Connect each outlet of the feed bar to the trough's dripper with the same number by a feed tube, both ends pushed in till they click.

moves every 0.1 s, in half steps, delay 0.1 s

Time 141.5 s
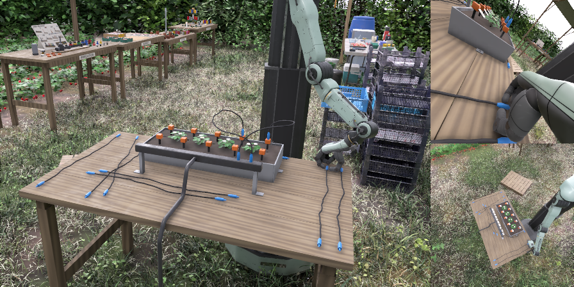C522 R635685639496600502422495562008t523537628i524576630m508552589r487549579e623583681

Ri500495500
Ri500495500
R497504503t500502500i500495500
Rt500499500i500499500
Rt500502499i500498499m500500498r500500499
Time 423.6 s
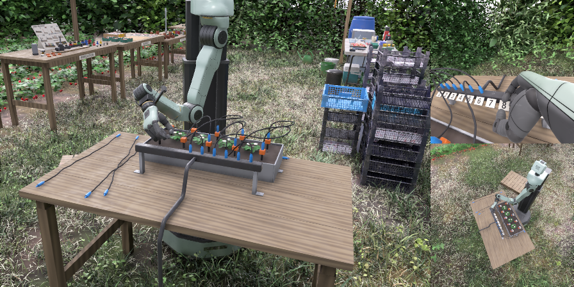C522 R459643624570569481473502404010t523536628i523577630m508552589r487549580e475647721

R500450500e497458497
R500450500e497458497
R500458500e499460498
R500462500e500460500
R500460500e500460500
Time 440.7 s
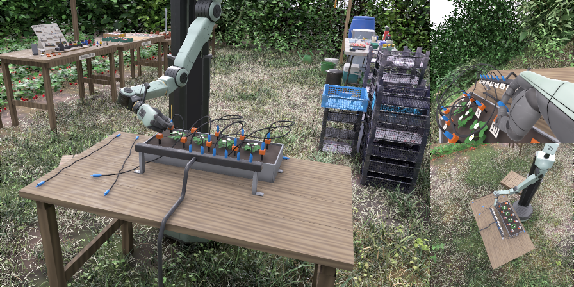C522 R459640646587547513513503401000t522543627i525567631m508554576r487551568e453602736

R509522501500494500500
R503508501500498500500
hold
hold
R520500502505502496500
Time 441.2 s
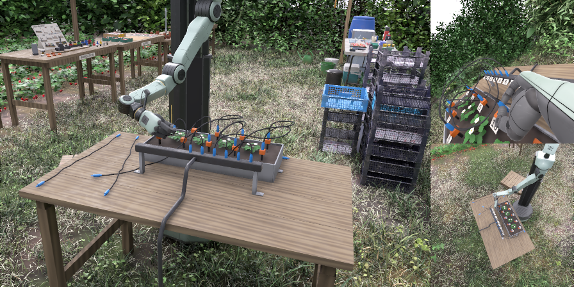C522 R462644646587546518519502402000t522543627i525567631m508554576r487551568e452598732

R542500504507502491500
R551508505509502490500
R546518503509502490500
R526516501
R508510499
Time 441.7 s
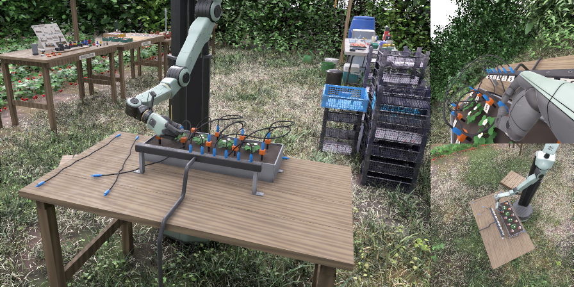C522 R470646647590540519518507402000t522543627i525567631m508554576r487551568e457603735

R500504500499500498500t506521490i506477483
hold
hold
hold
hold
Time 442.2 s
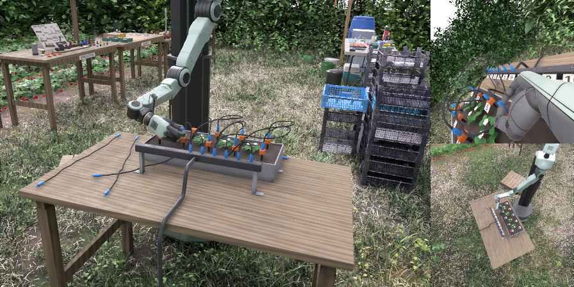C522 R472647647591537519518508402000t524543628i525566631m508554576r487551568e457603734

hold
hold
hold
hold
hold
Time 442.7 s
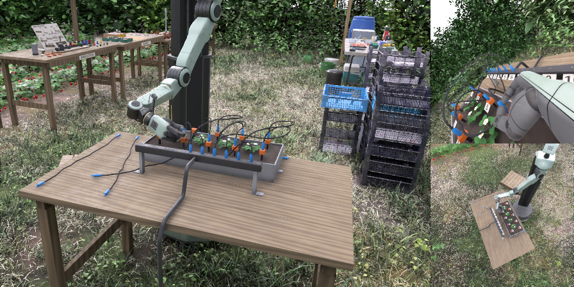C522 R472647647591537519518508402000t524543628i525566631m508554576r487551568e457603734

hold
hold
R499502498491496499500
R499502496482494496500
R499502498486496496500
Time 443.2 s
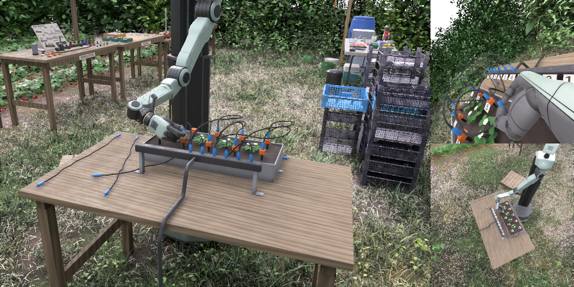C522 R472648647591538520519505402000t525543628i525566631m508554576r487551568e457602733

R500504500
R500504500
R500504500
R500508500t502522489
R500510500
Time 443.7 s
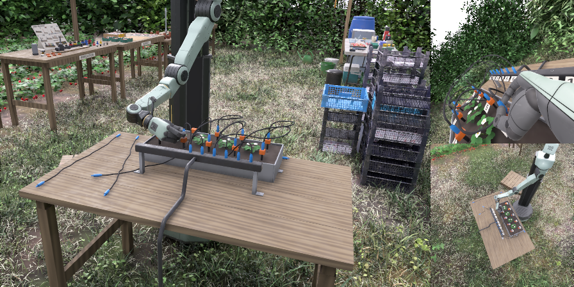C522 R472649646591537519521499402000t525543628i525566631m508554576r487551568e455600731

hold
hold
R499510504i506477482
R499514504
R499518504
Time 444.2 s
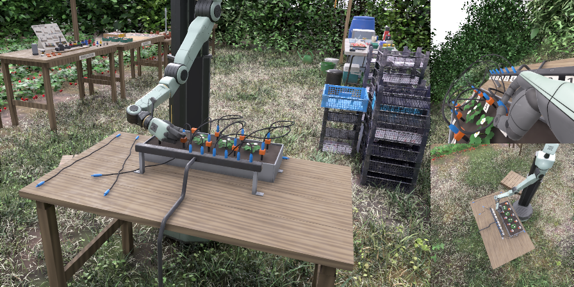C522 R472650646591538519521498402000t525543628i525567631m508554576r487551568e455599730

R498520507
R498522507
R500524506t501523486i505477484
R500522506
R501524508
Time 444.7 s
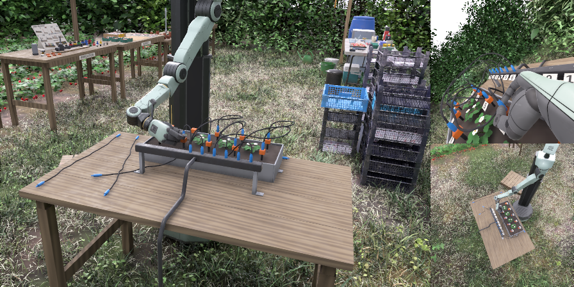C522 R472651646591537519521498402000t525543628i525567631m508554576r487551568e453597729

R500524506
R500524506
hold
hold
R500514506
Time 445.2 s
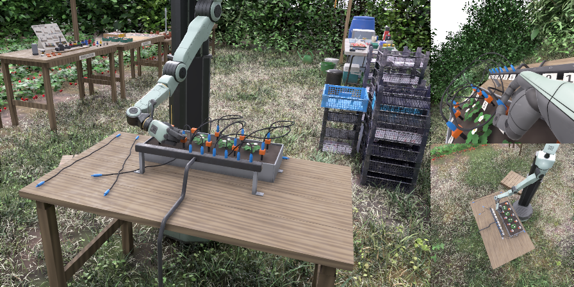C522 R472652646591538518521497402000t526544628i525567631m508554576r487551568e453596728

R501508504
R501500502
R500494500502500499500
R500494500
hold
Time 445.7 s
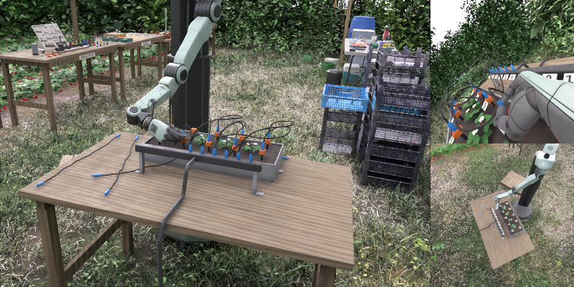C522 R472651646591538519521499402000t524544628i525567631m508554576r487551568e454598730

hold
R500496500
hold
R500502500
R500510500
R503514501
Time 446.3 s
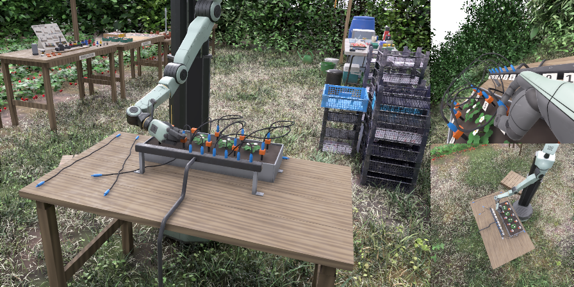C522 R472651646591537519521498402000t524544628i525567631m508554576r487551568e454598730

R504518501
R500520500
R496518499
hold
R500514500
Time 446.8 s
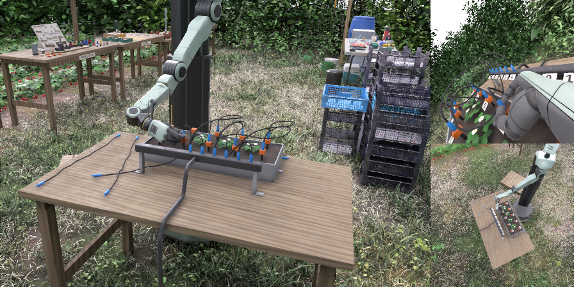C522 R472652646591538519521497402000t526543628i525567631m508554576r487551568e452595727

R500510500
R500504500t500518490i504481488
R500502500t500506497i501493496
R501500502t501500500i501500500
R501502502t501500500
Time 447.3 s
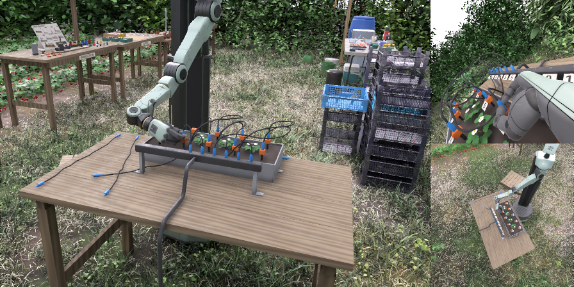C522 R472651646591538519521498402000t525542628i525567631m508554576r487551568e454597729

Rt501500500i500501500
R498500501t500499499
R497500499t500497499i499502499
Rt499493500i499508498m500499504r500499503
R498500501t498491502i499510499m500499508r500498507
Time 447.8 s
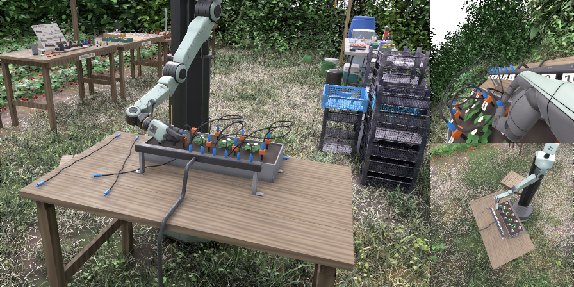C522 R471651646591538519521499402003t526540628i524570631m508554576r487551568e453597729

Rt497495501i499507500m500498509r500497508
Rt497499500i499502500m500500507r500499506
Rt498501500m500500505r500499505
R497502499r500500503
R491500499r500500502
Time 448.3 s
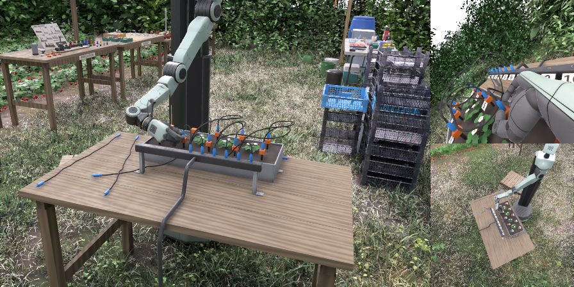C522 R471652646591538519521499402012t522534629i523579630m508552588r487548578e453597729

R482496498500506500500
R475490496500512500500t500501500i500498500m500501501
R465484496500518500500t500502499
R457476492500520500500t501506498i501495498m500500498r500500498
R455466493500522500500t500500499i500499500m499500500r500500501
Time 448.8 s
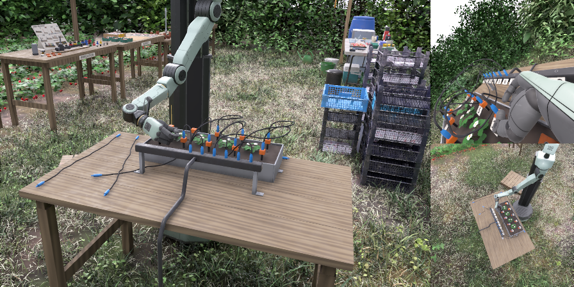C522 R464649644592538509511499401010t522535628i523577630m508553589r487549579e453599733

R459458493500522500500t500502499i500497499m500500499r500500499
R478472497t500498501i500502501m500500501r500500501
R493490498499504498500t500499501m500500501
hold
hold
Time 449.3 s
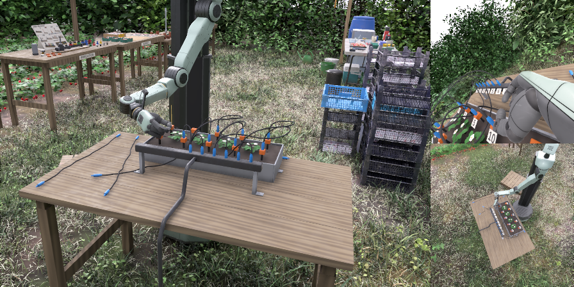C522 R457642643593538498498499400009t523536628i524577630m508552589r487548579e454605740

hold
hold
B501500497
B503500487
B505500473
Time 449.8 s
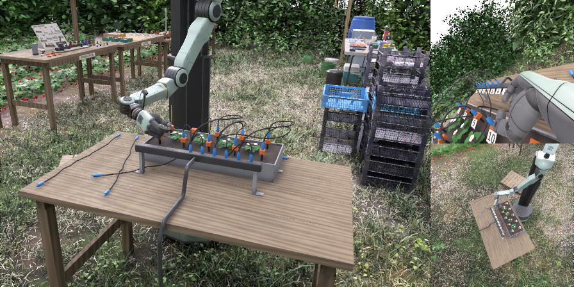C522 R456642642593537497498499400010t522536628i524577630m508552589r487548580e454605739

R498500501 B507500461
B510500452
R498500501 B511499445
B511499442
R498500501 B511499444
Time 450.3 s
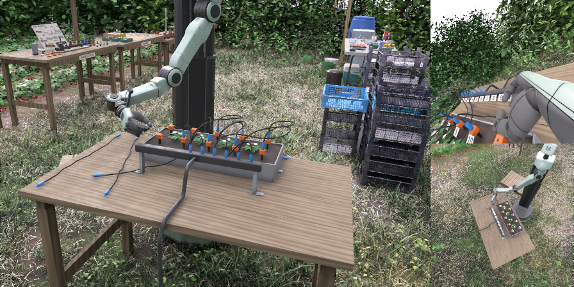C522 R431642645591537482481499402010t522536628i524577630m508552589r487548580e446605741

B511499449
B509500457
R502500499 B506500468
R504500499 B504500481
hold
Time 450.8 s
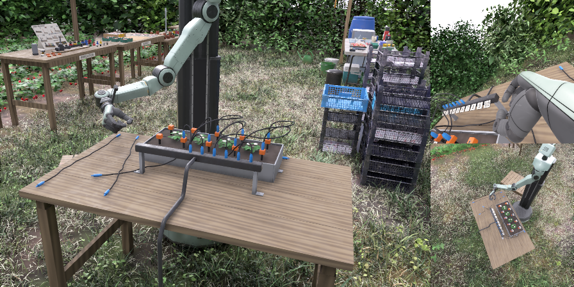C522 R407642651587537467465499406010t522536628i524577630m508552589r487548580e437604744

R504498499
hold
hold
hold
hold
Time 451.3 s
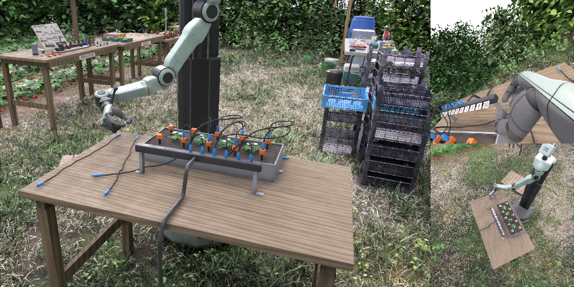C522 R407642651587537467465499406010t522536628i524577630m508552589r487548580e437605744

R502502518507506502500
R504504537512514504500
R505504545515518507500
R505502543517518511500
R505504543515520512500
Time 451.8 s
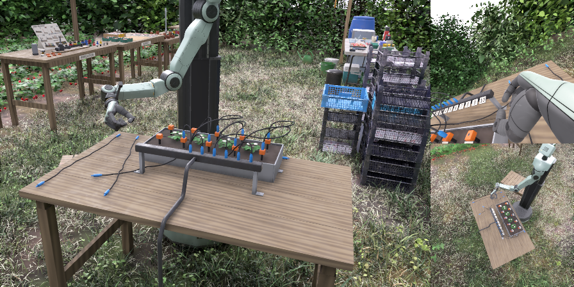C522 R408643659581545462455506411010t522536628i524577630m508552589r487548580e445612751

R506506547517522513500
R506506553521522516500
R506506559521524518500
R505508568522526520500
R505508575525528523500
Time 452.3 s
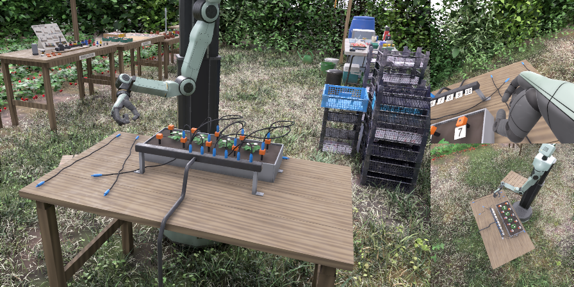C522 R408645674562564455434512426010t522536628i524577630m508552589r487549580e463622763

R503512582528532526500
R502516590531536527500
R501518593533538527500
R498522590535538526500
R497528582536538523500
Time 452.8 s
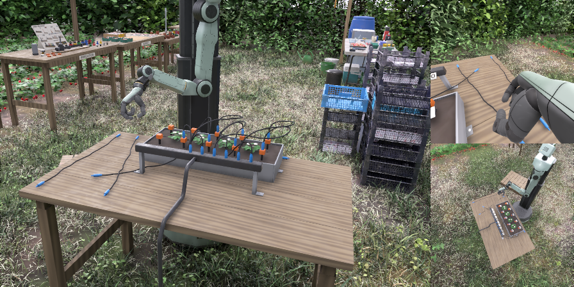C522 R407649696532586459412510453010t522536628i524577630m508552589r487548580e486626775

R496536573536538519500
R497542563533538516500
R496544550532538514500
R497542539530534513500
R497540529527530510500
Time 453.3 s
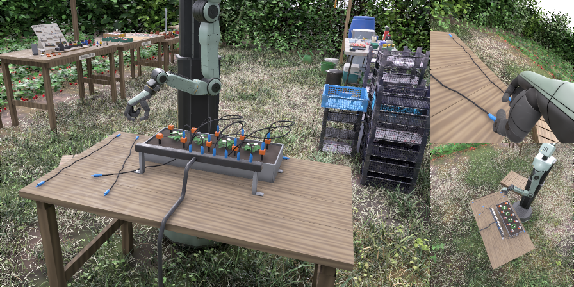C522 R405660717502599484400501494010t522536628i524577630m508552589r487548580e499626784

R498538520522526507500
R498536511517520507500
R500526506512512504500
R501512502
hold
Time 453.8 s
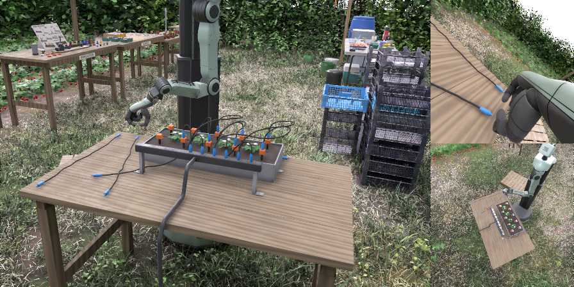C522 R404669722494600500401494513010t522536628i524577630m508552589r487548580e497626784

R500500500500500500500
hold
hold
R499522490
R497542480499502498500
R496554476
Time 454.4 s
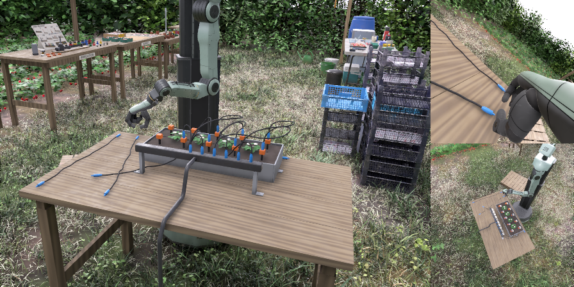C522 R404672721495600500401495513010t522536628i524577630m508552589r487548580e496626784

R495556479500502500500
R498546488
R501530496
R502518499
R500512500
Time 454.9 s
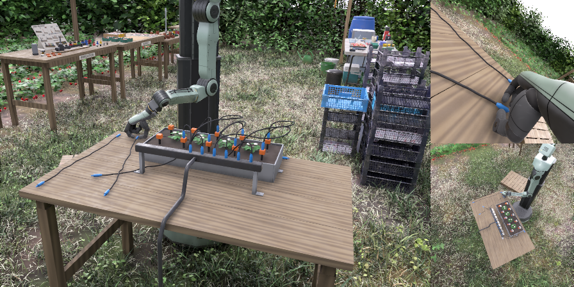C522 R403684717495600501401495515010t522536628i524577630m508552589r487548580e494626781

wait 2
Rt500501501i500499500
Rt500504501i500495500
hold
Ri500495501
Ri500496501
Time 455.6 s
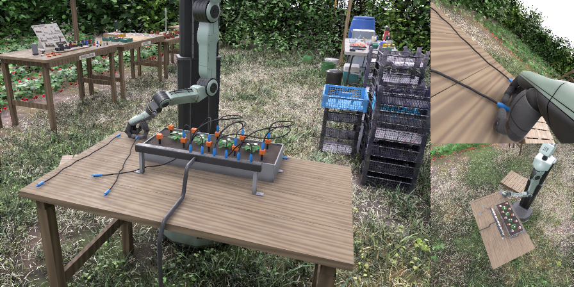C522 R403685717495600500401495515005t522539628i524573630m508552589r487548580e494626781

Ri501495500
Rt500502500i501495500
Rt500504500i501495500
Rt500501500i500499500
Rt500503498i500497498m500500497r500500498
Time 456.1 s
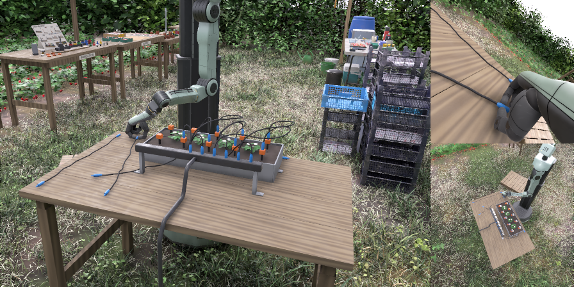C522 R403685717495600500401495515000t522541629i525567631m508552589r487548580e494626781

Rt501506497i501495497m500500496r500500496
Ri501495497m500500496
Rt501507498i501494498m500500496r500500496
Rm500500496r500500497
Rm500500496r500500497
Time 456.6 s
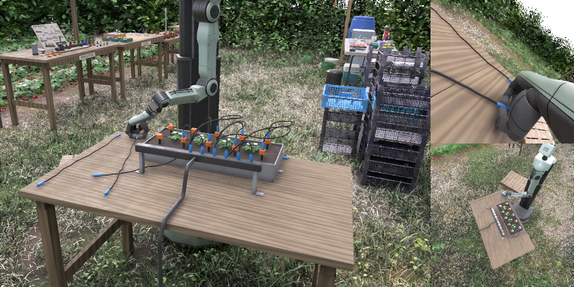C522 R403685717495600500401495515000t522542627i525567630m508553584r487549575e494626781

Ri501494497m500500496r500501497
hold
Rt501507497i501493497m500500497r500501497
R501498502t501508497m500501497r500501497
R501490502
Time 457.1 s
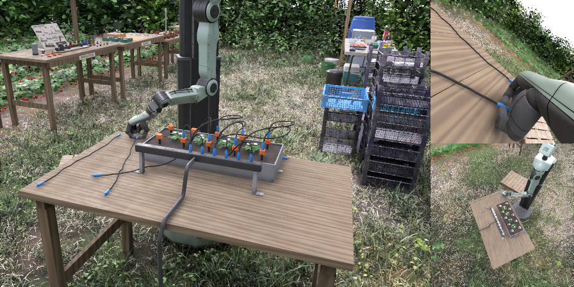C522 R403685717495600500401495515000t522542628i525566630m508553579r487550570e494626781

R500480500t501509497i501492496m500501498r500501498
R501474502
R504470511502506495500
R509468525505512490500
R514480546502514487500
